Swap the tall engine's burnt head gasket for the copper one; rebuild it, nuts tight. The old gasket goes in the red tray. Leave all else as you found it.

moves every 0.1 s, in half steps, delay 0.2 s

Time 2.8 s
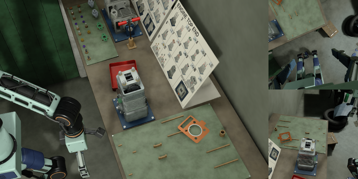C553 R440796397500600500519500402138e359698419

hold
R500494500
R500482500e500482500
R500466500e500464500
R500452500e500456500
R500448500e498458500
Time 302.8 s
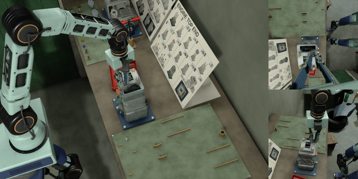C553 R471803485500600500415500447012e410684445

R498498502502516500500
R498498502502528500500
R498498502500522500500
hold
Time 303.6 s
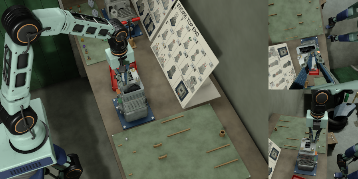C553 R471803485500600500408500460013e409684445

R500500500
hold
hold
R500480500
R501462496500494500506
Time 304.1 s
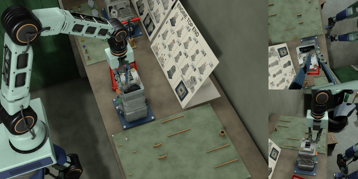C553 R471803485500600500408500461024e409684445

R502458482500474500500
R504466464500450500500
R508482434500432502500
R511496408500422502500
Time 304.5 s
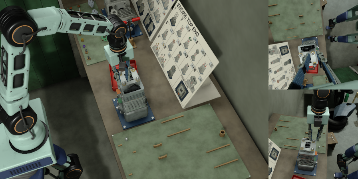C553 R471796482500600500414500448030e405682440

R511506398500416500500
R508514404500414500500
R505532421498416500500
R504552444498422500500
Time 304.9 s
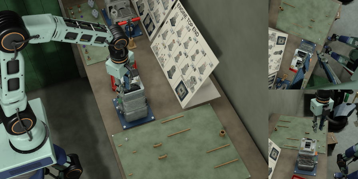C553 R473795463500600501458501409030e403680433

R500574463498424500500
R496590481498430500500
R491602492498432500500
R491606496498432500500
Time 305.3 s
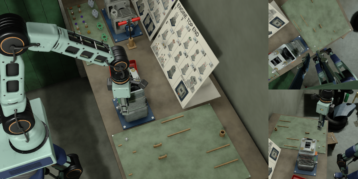C553 R473808452500600501514501401030e410682434

R493608496500432500500
R493610496500432500500
R492608498500434498500
R492600498500438498500
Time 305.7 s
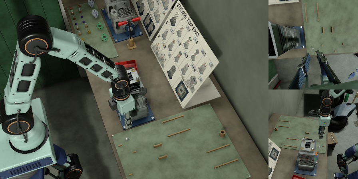C553 R471832450499600500561500421030e427690437

R492578498500452498500
R496554499500468498500
R496528499500482500500
hold
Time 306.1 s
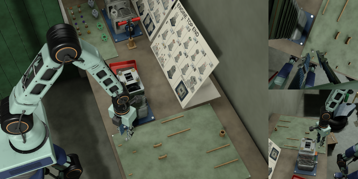C553 R469853450500600500589500454030e441700439

hold
hold
R502512502500500500494
R502524502
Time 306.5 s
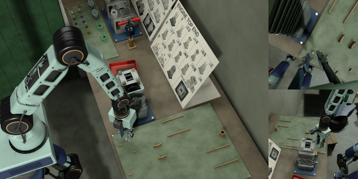C553 R469854450500600500590500456030e442700439

R502528502
R502524502
R500518502
R500514500
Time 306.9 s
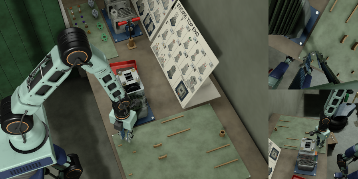C553 R470858451500600500590500456024e446704441

R500508500
hold
R500502500500500500490
R500502500500500500490
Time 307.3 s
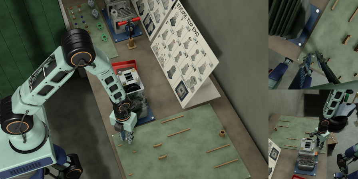C553 R470861451500600500590500456024e447706441

R500502500500500500490
R500500500500500500486
R500500500
hold
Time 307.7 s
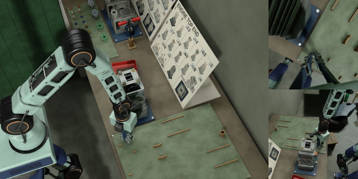C553 R470861451500600500590500456013e447706441

hold
hold
hold
hold
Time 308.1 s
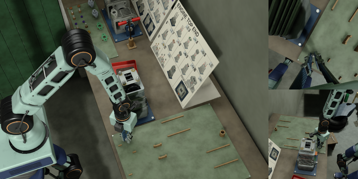C553 R470861451500600500590500456012e447706441

R500478500500494500500
R502452500500484500500
R504422501500462500500
R506402501500440500500
R506388499500430500500
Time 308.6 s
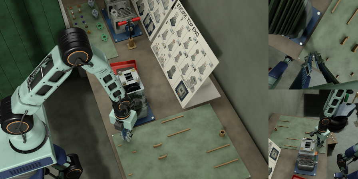C553 R470854451500600500594500465012e440699437

R506386499500428500500
R506388501498430502500
R507386504498428502500
R507388506500428502500
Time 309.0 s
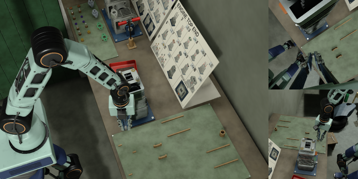C553 R471830451501600500599499515012e423687426

R507390508500426502500
R508406522500428502500
R510426541500432502500
R513448564500432502500
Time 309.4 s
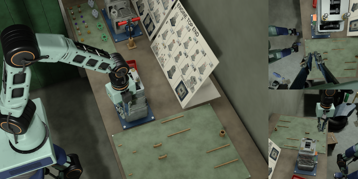C553 R473806452501600500577500564012e409681423

R513468584500434502500
R513486601500436500500
R515496612502436500500
R515500614502436500500
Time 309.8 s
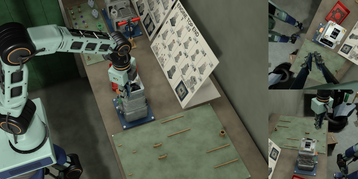C553 R476796468500600499537501593012e414683425

R515502614502438500500
R514502605502442498500
R511504590502450498500
R508514559502468498500
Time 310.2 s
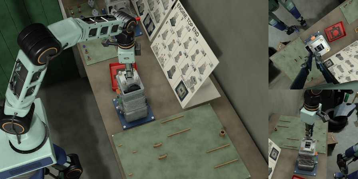C553 R479796492499600499490501600012e429690432

R504524528500484500500
R503518507
hold
hold
